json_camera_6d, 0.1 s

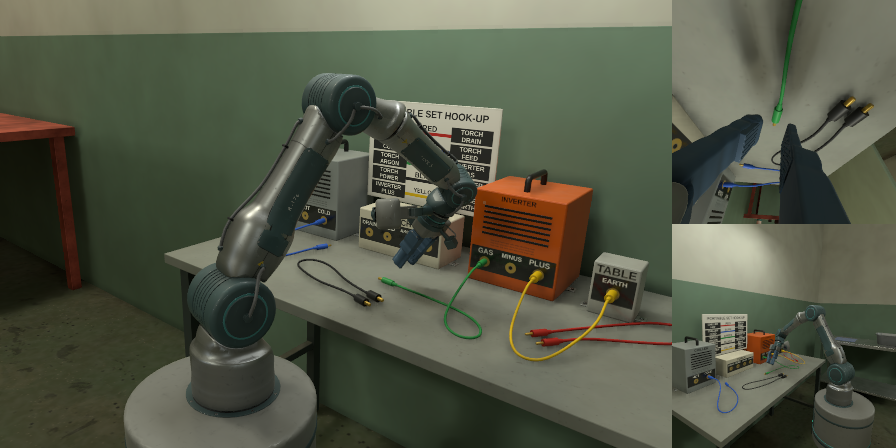R 161 91 1353, -44 71 54, -73 7 -68, 28. Base. Camera 1405, 2 -96 -29
{"arm": {"position": [0.161, 0.091, 1.353], "rotation": [0.527, 0.696, -0.488, -0.728, 0.072, -0.682], "gripper": 0.028}, "base": [0.000, 0.000, 0.000]}

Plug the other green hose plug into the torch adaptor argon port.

{"arm": {"position": [0.157, 0.099, 1.358], "rotation": [0.529, 0.693, -0.489, -0.727, 0.073, -0.683], "gripper": 0.028}, "base": [0.000, 0.000, 0.000]}
